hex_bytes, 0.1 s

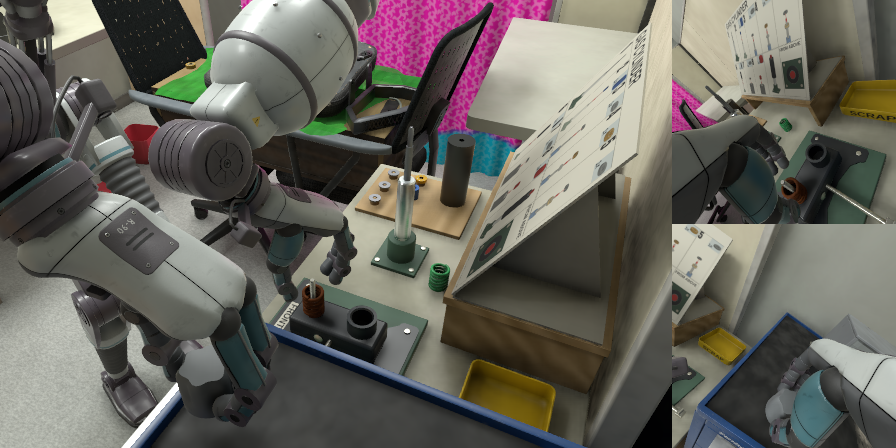R -107 361 264, 1 100 0, 92 -1 -39, 36, tips 21 30 153, 30 87 155, 5 85 154. L -38 522 537, 0 100 0, -84 0 -54, 47, tips 22 -24 154, 30 -92 154, 6 -92 154. Base. Camera 637, -1 62 78, 100 1 0

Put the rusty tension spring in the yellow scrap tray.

800800800800800800D388008008008008008008008008007FF7F8870800800800A4B8007E47FA80081B7FA800800800800800800
